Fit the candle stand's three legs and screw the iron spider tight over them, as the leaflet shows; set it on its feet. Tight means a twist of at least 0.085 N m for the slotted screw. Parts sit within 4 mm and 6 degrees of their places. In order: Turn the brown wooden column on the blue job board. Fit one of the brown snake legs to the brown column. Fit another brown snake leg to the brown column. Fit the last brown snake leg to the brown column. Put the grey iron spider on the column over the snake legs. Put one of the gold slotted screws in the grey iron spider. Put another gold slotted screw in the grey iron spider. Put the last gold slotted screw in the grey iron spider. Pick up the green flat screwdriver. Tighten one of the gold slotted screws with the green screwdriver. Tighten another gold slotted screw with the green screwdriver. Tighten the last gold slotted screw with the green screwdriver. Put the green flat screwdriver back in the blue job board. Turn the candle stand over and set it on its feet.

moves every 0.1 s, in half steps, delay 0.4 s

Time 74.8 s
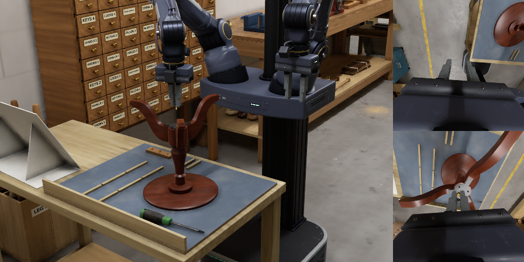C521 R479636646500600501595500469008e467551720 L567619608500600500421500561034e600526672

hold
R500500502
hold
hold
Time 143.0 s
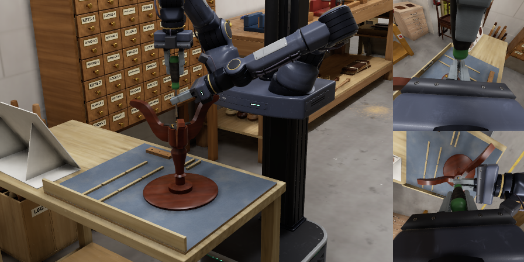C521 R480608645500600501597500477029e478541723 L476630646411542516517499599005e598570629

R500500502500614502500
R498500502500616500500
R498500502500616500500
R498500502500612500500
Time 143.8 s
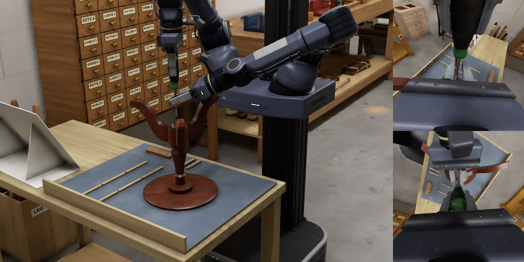C521 R479608645501600500477501403029e486538722 L476630646411542515517499599016e598570629

R500500504498616502500e533494495
R500500504498612500500
R500500504500616500500
R500500504500612500500
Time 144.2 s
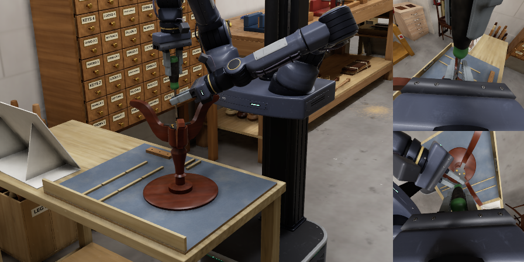C521 R479608645500600500412500453029e491536722 L476630646411542515516499599016e598570629

R502500504500612502500
R502500504500614502500
R502502504498618502500
R502502504498616500500
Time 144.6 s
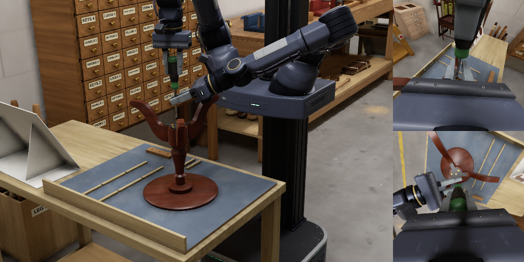C521 R479608645500600500406500534029e497535721 L476630646411542515516499599016e598570629

R502502504500614500500e535504487
R502502502500614500500
R504502502500614502500
R504502502500614502500
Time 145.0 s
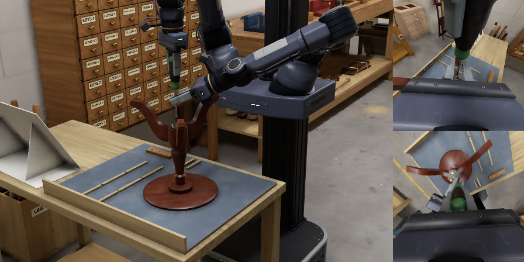C521 R479608646500600500463500593029e503535720 L476630646411542515516499599016e598570629

R502502502500616502500
R502502500500614500500
R502502500500614500500
R502502500500612500500
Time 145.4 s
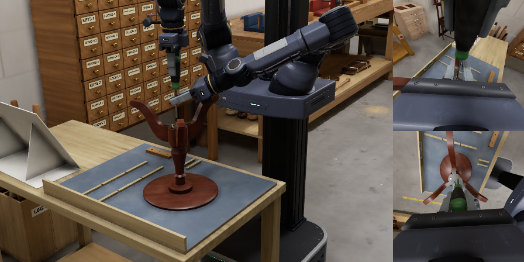C521 R480608646500600500544500590029e510535717 L476630646411542515516499599016e598570629

R502502502500590500500
R502502502500566500514 L502498502500500500484
R502502502500536500512
R502502502500512500500
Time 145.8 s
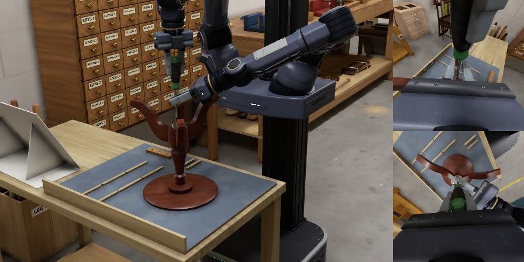C521 R480608645500600501596500528029e516538714 L476630646411542515516499599016e598570629

hold
hold
hold
hold
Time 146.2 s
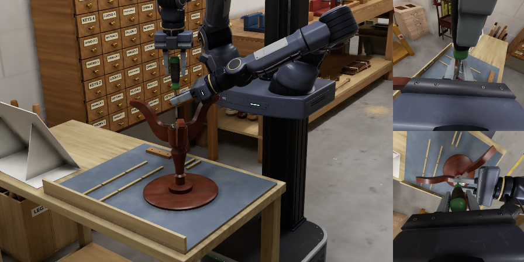C521 R480608645500600501599500487043e519539712 L477630645411542515516499599015e599570629

hold
R500498504500476500500
R500498504500450500500e494498503
R497498506500420500500
R497498506500400500500
R497498506498388500500
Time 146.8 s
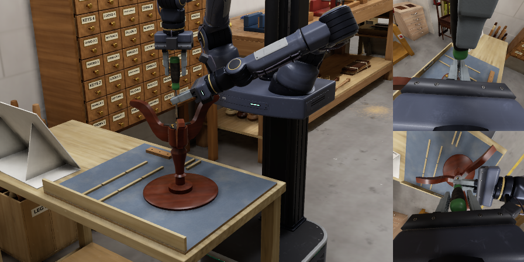C521 R480608645500600501599500487041e519540712 L477630645411542516516499599005e599570629

R500498504498386500500
R498498504500386500500
R498498504500386500500
R498498504500388500500
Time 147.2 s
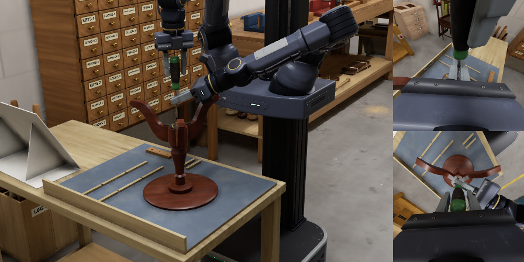C521 R480608645500600501592500539041e516538714 L477630645411542515516499599005e599570629

R498498504500386500500
R500500504500384500500
R498498504500384500500e474500504
R498498502500388500500 L498498502
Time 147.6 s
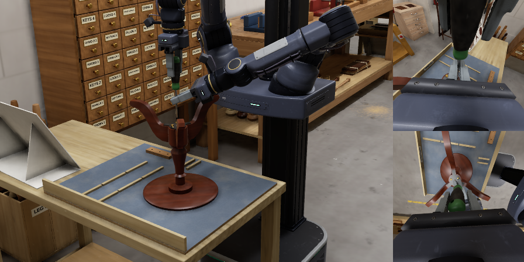C521 R480608646499600500532500595041e509535718 L477630645411542515516499599005e599570629

R498498502500388500500
R498500502500384500500
R498500502500386500500
R500498502500386500500
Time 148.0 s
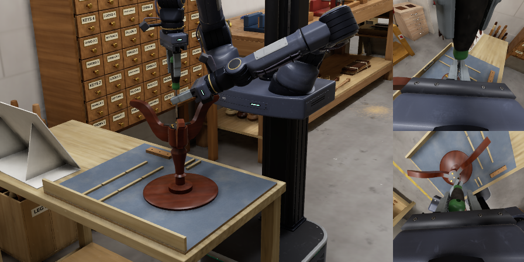C521 R479608646499600499451500587041e503534720 L477630646411542515517500599005e599570629

R500498502500384500500
R500498500500386500500
R500498500500386500500 L500498504500500502500
R502498500500386500500
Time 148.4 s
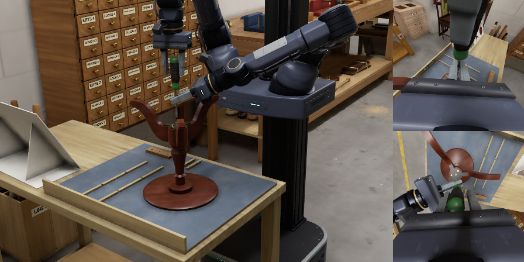C521 R479608645500600499403500523041e496535721 L477630646411543515516499599005e598569629

R502498502500386500500
R502500502500386500500e482508498
R504500502498388500500
R504498502498386500500
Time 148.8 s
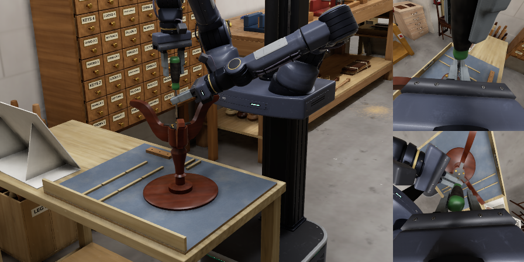C521 R479608645501600500419500442041e490536722 L477630645411542515516499599005e599570629

R502498504500386500500
R502498504500384500500
R502500504500384500500
R502498504500386500500
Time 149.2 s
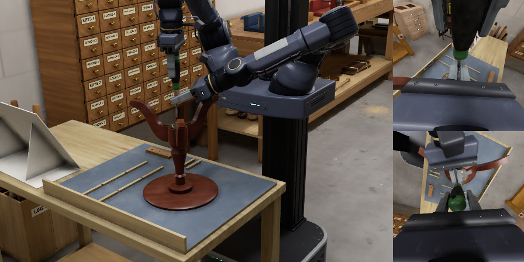C521 R480608644501600500488500401041e486537722 L477630646410542515516499599005e599570629

R502498504500390500500
R501498506500410500500
R501500506500436500460
R500500504500464500500
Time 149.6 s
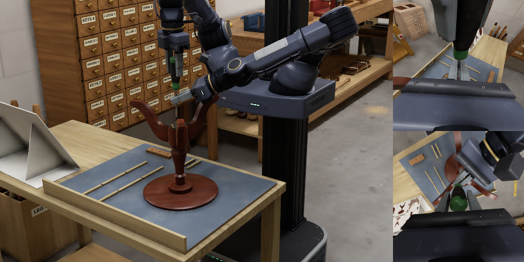C521 R480608645500600501566500425041e481539723 L477630646410542515516499599005e599570629

R500498502500488500500
hold
hold
hold
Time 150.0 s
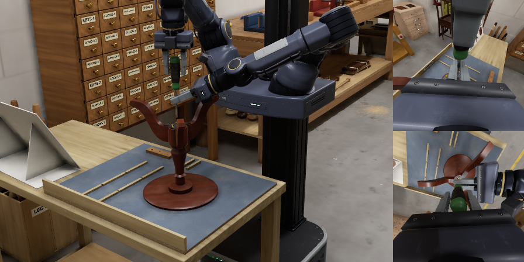C521 R480608645500600501598500482041e477541723 L477630646411542515516499599005e599570629

hold
hold
R500498502498522500500 L498498502500500500514
R500500502498548500500 L498498502500500500511
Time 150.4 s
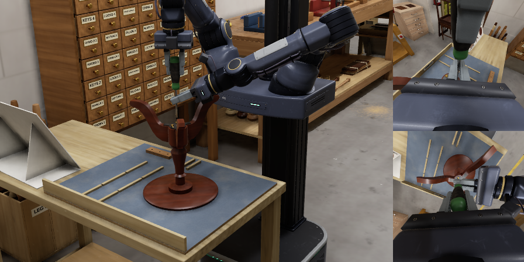C521 R480608645500600501599500487029e477541723 L477630646411542516516499599005e599570629

R500500500498578500500
R500500500500600500500
R500500500500610500500
R500500500500610500500 L502500502
R498500502498610500500e526490496
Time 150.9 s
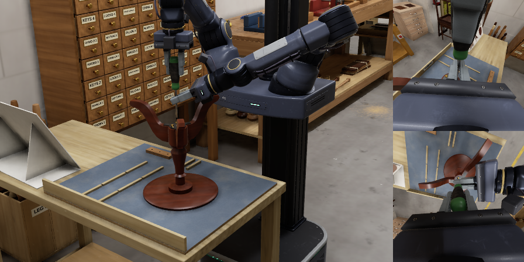C521 R480608645500600501594500465029e478541723 L476630646411542516517499599006e598570629

R498500502498610500500
R498500502500612502500
R498500502500610502500
R498500502500610502500
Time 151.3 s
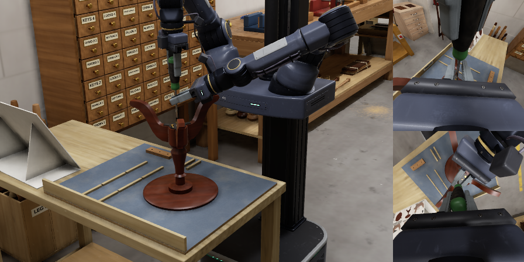C521 R480608645501600501541501409029e482539722 L476630646411542516517498599016e598570629

R498500504500612502500
R498500504500610502500
R498500504500612502500
R498500504500610502500
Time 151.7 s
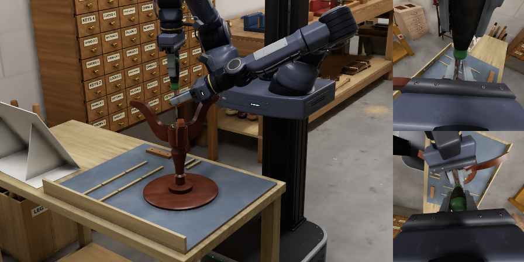C521 R479608645501600500462501408029e487537722 L476630646411542516517498599016e598570629

R497500506500612502500
R499500506500610502500
R499500506500610502500
R499500506500610502500
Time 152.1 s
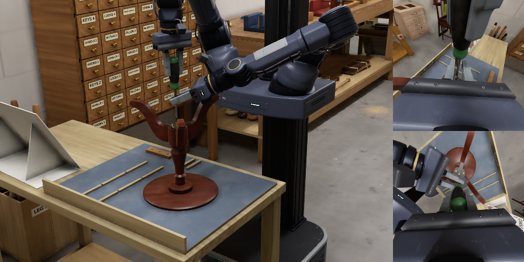C521 R479608645501600500407501464029e492536721 L476630646411542516517498599016e598570629

R500500504500610500500e533500489
R502500504500612500500
R504502504500608502500
R504502504500612502500
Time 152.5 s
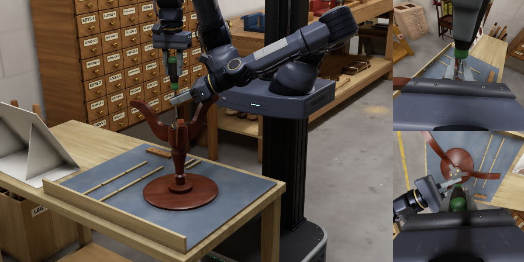C521 R479608645500600500409500542029e497535721 L476630646411542516517498599016e598570629

R502502504500610500500
R502502502500612500500
R502502502500612500500
R504502502500612500500
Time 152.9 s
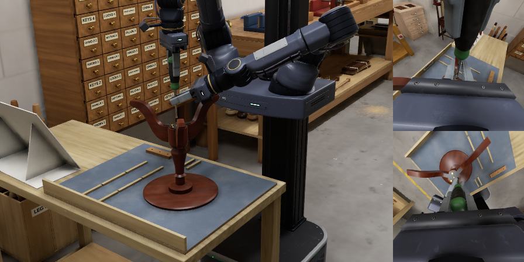C521 R479608646500600500468500595029e504534719 L476630646411542516517498599016e598570629

R504502502500608500500
R504502500500610500500
R502502500500608500500e532518481
R502502500500588500500
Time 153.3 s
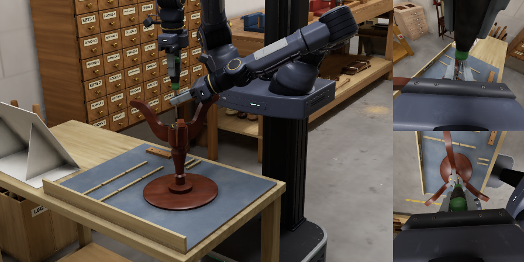C521 R480608646500600500548500588029e509536717 L476630646411542516517498599016e598570629

R502502500500564500515 L500498502500500500484
R502502502500536500512
hold
hold
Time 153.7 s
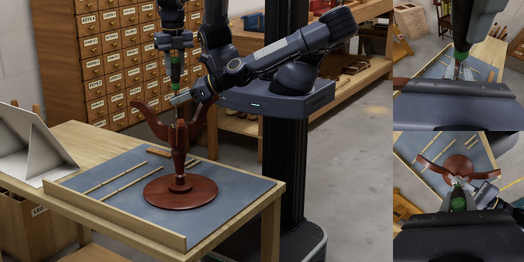C521 R480608646500600501596500529029e516538714 L476630646411542516517498599016e598570629

hold
hold
hold
hold
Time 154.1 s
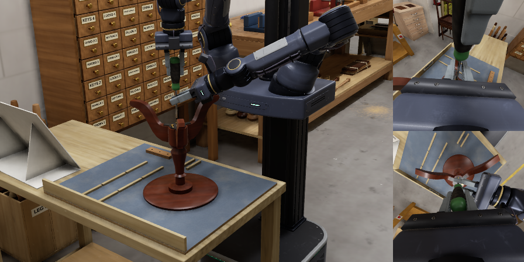C521 R480608645500600501600500507033e518539713 L476630645411542516517498599009e598570629

R500498502500478500500
R500498504500452500500
R500498504498424500500
R497498506498406500500
R497498506500396500500
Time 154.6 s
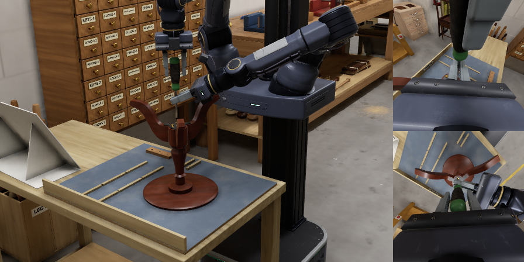C521 R480609645500600501600500509041e518539713 L476630645411542516517498599005e598570629

R497498506500392500500
R498498504500392500500
R498498504500394500500
R500498502500394500500
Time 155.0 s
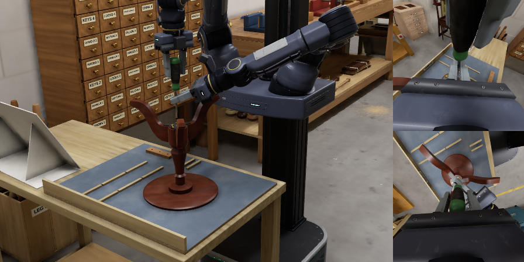C521 R480609646500600500578500562041e514537715 L476630645411542516517498599005e598570629

R500498502500394500500e478498504
R498498504500394500500
R498498504500394500500
R498498504500394500500
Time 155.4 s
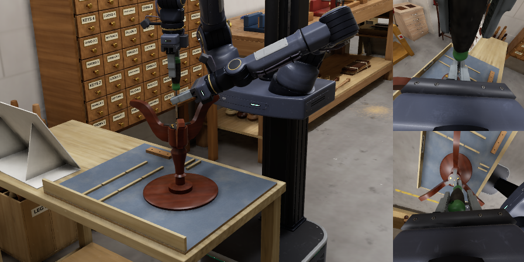C521 R479608646499600500510500600042e508535718 L477630646410542516517499599005e599570629

R498500504500394500500
R500500504500394500500
R498498502500398500500
R498498504502416500500
